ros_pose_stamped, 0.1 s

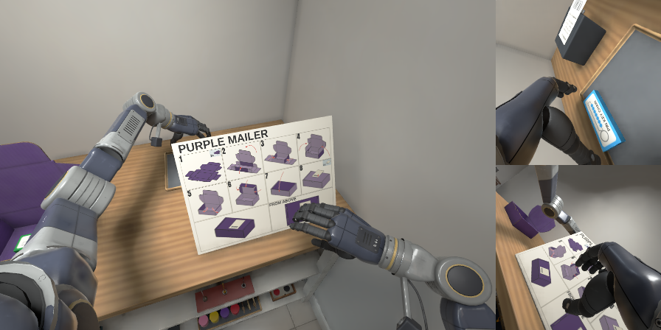R 368 -59 143, 37 65 -66, 2 70 71, 60, tips 15 10 124, 21 85 126, 4 85 125, -12 86 121, -27 87 109. L 707 365 64, 33 17 -93, -45 89 0, 96, tips 15 20 119, 20 -109 123, 4 -113 121, -13 -114 118, -28 -109 99. Base. Head 12 44. Camera 114 18 574, 70 15 -70, 21 -98 0
right_pose: {position: {x: 0.3678, y: -0.0592, z: 0.1431}, orientation: {x: 0.084, y: 0.907, z: 0.375, w: 0.171}}
right_gripper: {position: 0.0602}
right_thumb: {thumb_x: 0.0153, thumb_y: 0.0096, thumb_z: 0.1243}
right_index: {index_x: 0.0207, index_y: 0.0847, index_z: 0.1256}
right_middle: {middle_x: 0.0043, middle_y: 0.0849, middle_z: 0.1252}
right_ring: {ring_x: -0.0123, ring_y: 0.0858, ring_z: 0.1212}
right_little: {little_x: -0.0273, little_y: 0.0873, little_z: 0.1093}
left_pose: {position: {x: 0.7069, y: 0.3649, z: 0.0645}, orientation: {x: -0.228, y: 0.955, z: 0.043, w: 0.185}}
left_gripper: {position: 0.0960}
left_thumb: {thumb_x: 0.0150, thumb_y: 0.0196, thumb_z: 0.1192}
left_index: {index_x: 0.0205, index_y: -0.1094, index_z: 0.1227}
left_middle: {middle_x: 0.0035, middle_y: -0.1134, middle_z: 0.1213}
left_ring: {ring_x: -0.0126, ring_y: -0.1140, ring_z: 0.1177}
left_little: {little_x: -0.0278, little_y: -0.1087, little_z: 0.0992}
base: {forward: 0.0000, left: 0.0000, turn_left: 0.000}
head: {pan: 0.209, tilt: 0.766}

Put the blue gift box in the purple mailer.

right_pose: {position: {x: 0.3681, y: -0.0591, z: 0.1429}, orientation: {x: 0.084, y: 0.907, z: 0.375, w: 0.170}}
right_gripper: {position: 0.0599}
right_thumb: {thumb_x: 0.0154, thumb_y: 0.0093, thumb_z: 0.1243}
right_index: {index_x: 0.0208, index_y: 0.0849, index_z: 0.1256}
right_middle: {middle_x: 0.0043, middle_y: 0.0851, middle_z: 0.1252}
right_ring: {ring_x: -0.0123, ring_y: 0.0862, ring_z: 0.1211}
right_little: {little_x: -0.0274, little_y: 0.0873, little_z: 0.1093}
left_pose: {position: {x: 0.7081, y: 0.3655, z: 0.0566}, orientation: {x: -0.228, y: 0.955, z: 0.044, w: 0.185}}
left_thumb: {thumb_x: 0.0151, thumb_y: 0.0198, thumb_z: 0.1191}
left_index: {index_x: 0.0211, index_y: -0.1130, index_z: 0.1204}
left_middle: {middle_x: 0.0036, middle_y: -0.1135, middle_z: 0.1212}
left_ring: {ring_x: -0.0126, ring_y: -0.1141, ring_z: 0.1177}
left_little: {little_x: -0.0283, little_y: -0.1108, little_z: 0.0976}
